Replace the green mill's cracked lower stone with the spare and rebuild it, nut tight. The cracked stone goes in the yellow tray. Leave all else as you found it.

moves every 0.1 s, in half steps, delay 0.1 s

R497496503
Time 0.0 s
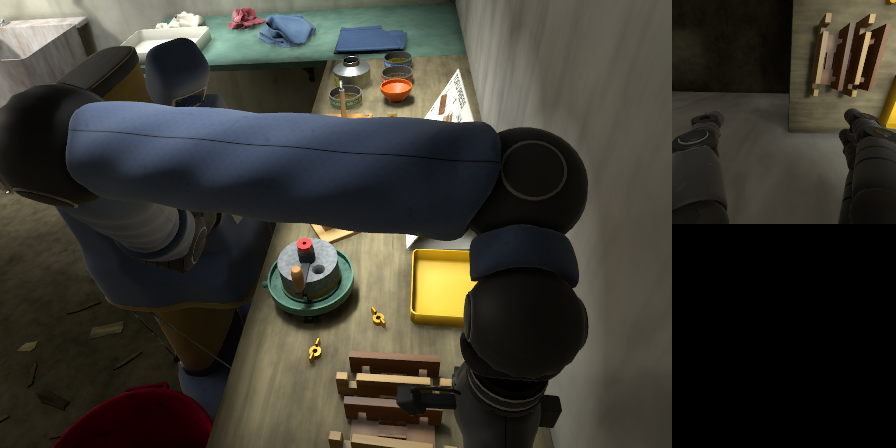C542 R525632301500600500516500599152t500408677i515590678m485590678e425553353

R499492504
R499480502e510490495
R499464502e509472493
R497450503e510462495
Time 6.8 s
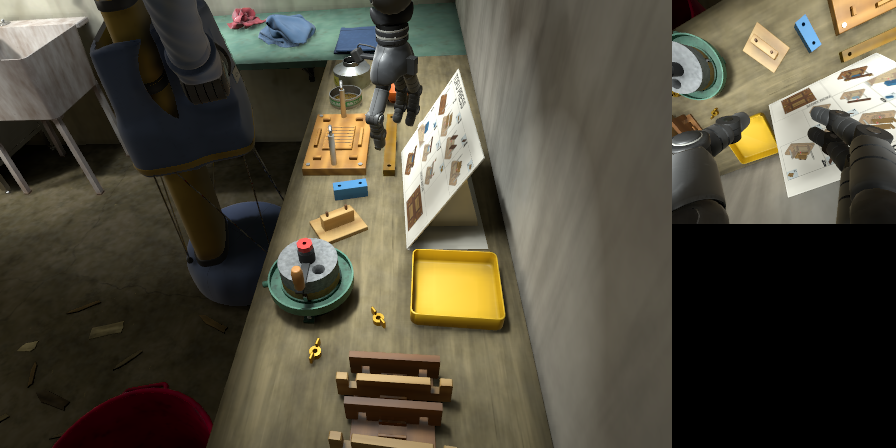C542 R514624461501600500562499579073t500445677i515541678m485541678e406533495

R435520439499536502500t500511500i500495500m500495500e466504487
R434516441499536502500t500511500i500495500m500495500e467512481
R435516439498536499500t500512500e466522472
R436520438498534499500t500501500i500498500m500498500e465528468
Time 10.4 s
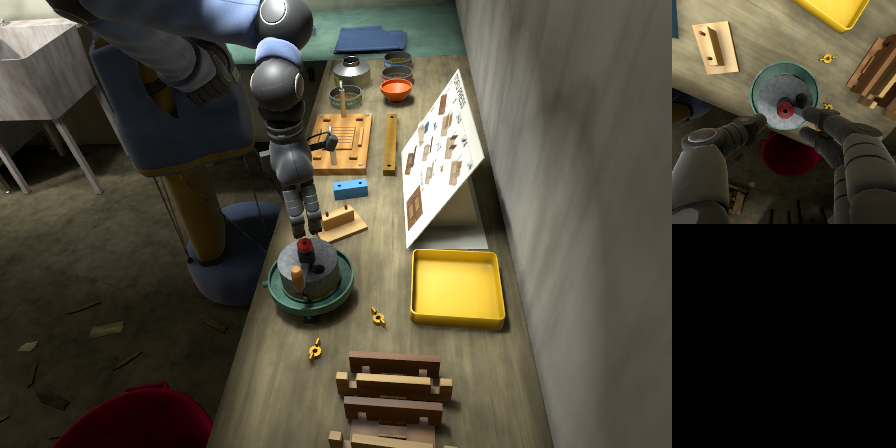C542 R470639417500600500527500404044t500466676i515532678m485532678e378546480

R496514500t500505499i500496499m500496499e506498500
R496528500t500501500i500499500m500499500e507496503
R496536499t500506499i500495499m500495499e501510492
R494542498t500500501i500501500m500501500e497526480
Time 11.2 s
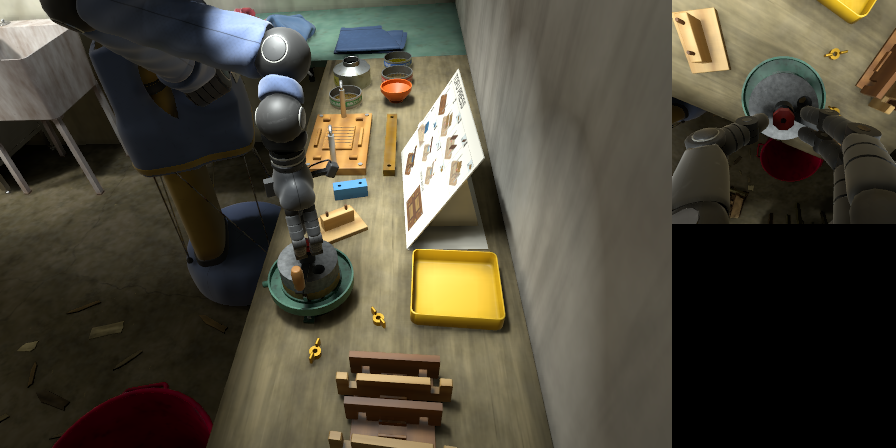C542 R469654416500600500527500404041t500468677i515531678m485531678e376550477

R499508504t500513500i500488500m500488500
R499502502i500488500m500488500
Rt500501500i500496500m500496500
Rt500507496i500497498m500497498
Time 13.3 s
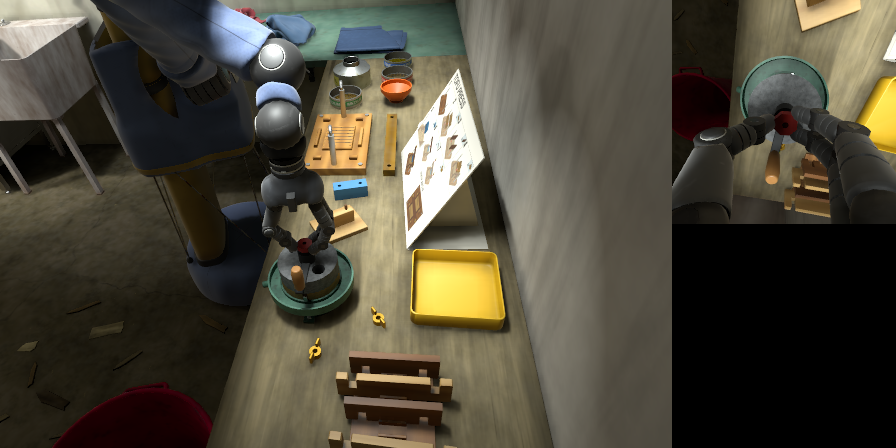C542 R468656416500600500597500526018t500479676i515518676m485519676e386535491

R501496496498394499500
R503496497498394499500
R503496497498394499500
R503496497498394499500
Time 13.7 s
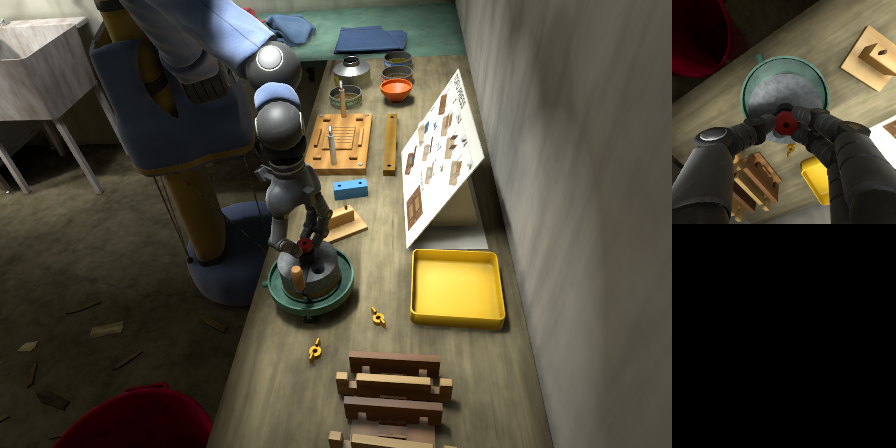C542 R468656415500600501557499582018t500479676i515519677m485520677e393530498

R503496499498398499500t500525488i500481492e535492515
R503496499498402499500e518502503
R502496501498404499500e508506495
R502496501498404499500e505506491
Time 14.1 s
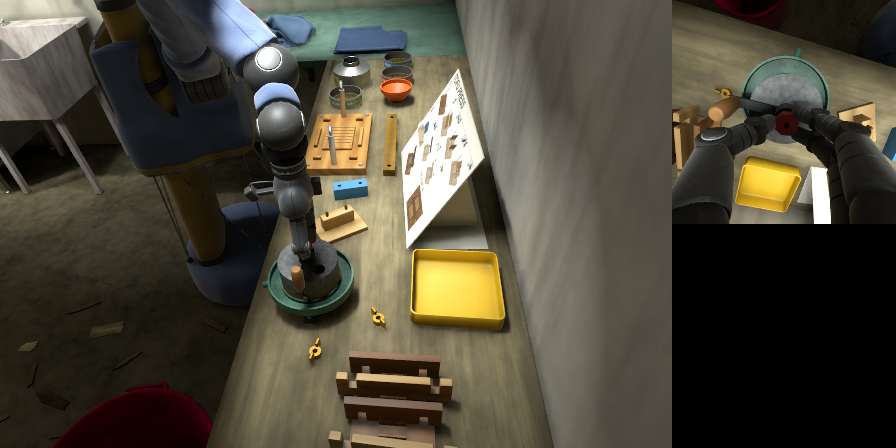C542 R469656415500600501475499597018t500480675i515519677m485520677e399526503

R502496501498404499500e503506491
R501496503498404499500e503508491
R501496503498404499500e503508491
R501496503498404499500e503508491
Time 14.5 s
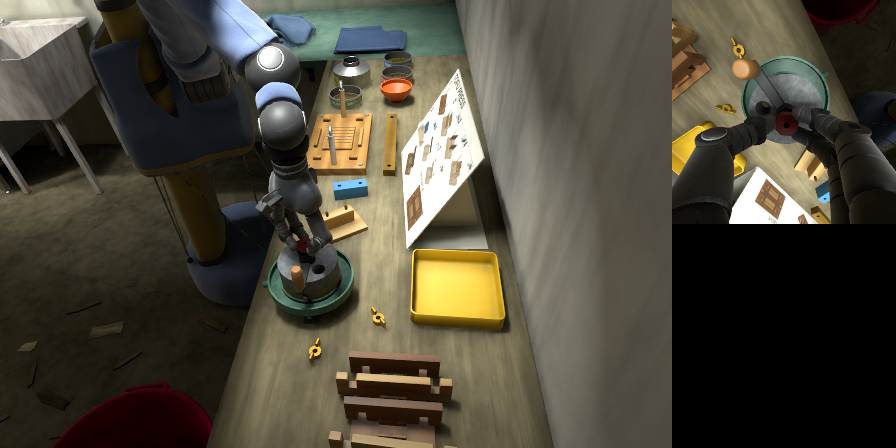C542 R469655415500600500422500563018t500480675i515519677m485520677e399526503

R501496503500404500500e503508491
R499496502501406498500e503508491
R499496502499406497500e502506490
R499496502498408499500e500508489
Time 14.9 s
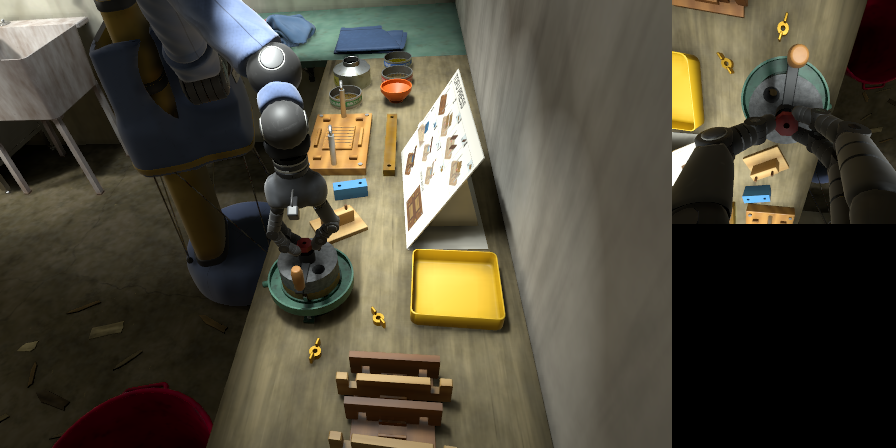C542 R470655416500600500401500487018t500480675i515519676m485521677e399526503

R499496502498408499500e500510487
R497496501500408500500e500508489
R497496501500408500500e502508488
R498496499500422500500t500514495i500489497m500489497e502508490
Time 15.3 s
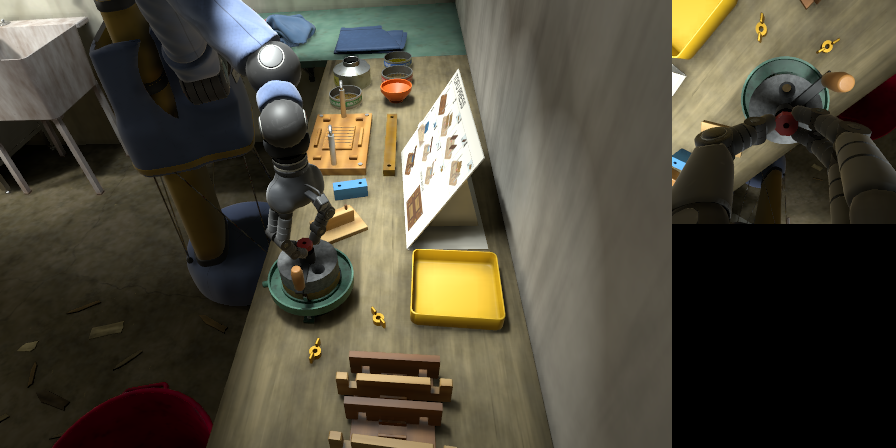C542 R469655416500600500426500432018t500479675i515519676m485520677e398526503

R498494499501454498500t500501500i500499500m500499500
R498496499501480498500t500499500i500501500m500501500
Rt500498499i500503500m500503500
R500496500500520500500t500498499i500504500m500504500
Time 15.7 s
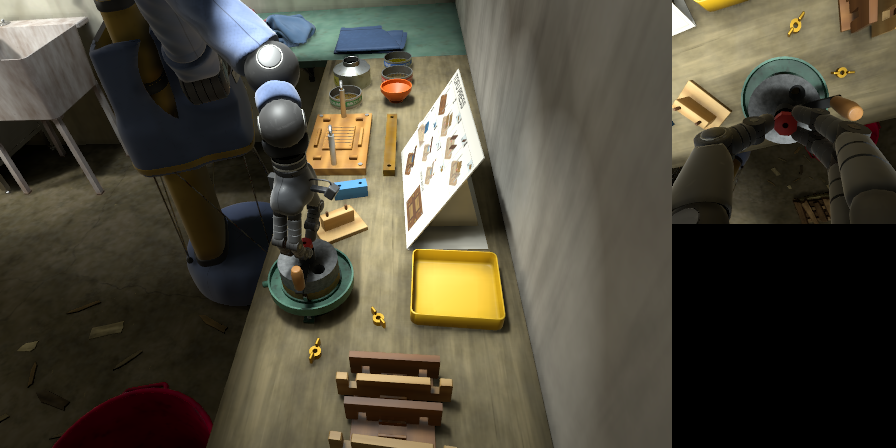C542 R469655416500600500457500410021t500477676i515520677m485521677e398526503

R500496500500564500500t500496499i500506500m500505500
R500496500500596500500t500495501i500506501m500506501e466534453
R497496501500606500500
R498496499500608500500i500503501m500502501
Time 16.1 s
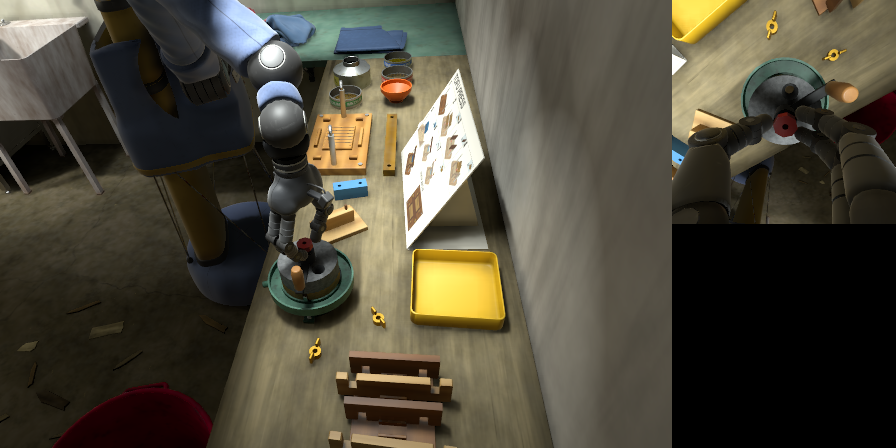C542 R470655416500600500424500435031t500473676i515525677m485526677e393529498

R500496500500608500500
R499498502500608500500
R497498501500606500500
R496496499500602500500
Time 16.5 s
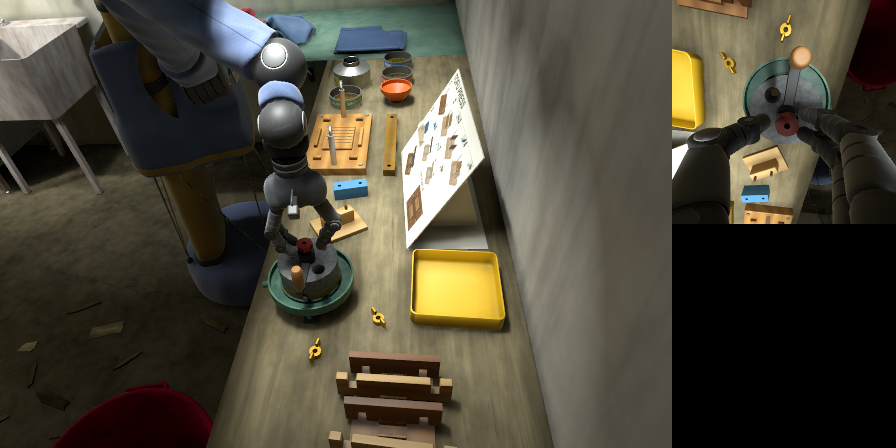C542 R470655415501600500401501513035t500471677i515528678m485529678e385537489

R496496499502602501500i500501500
R497498501502604501500
R497498501500604500500
R496498500500602500500
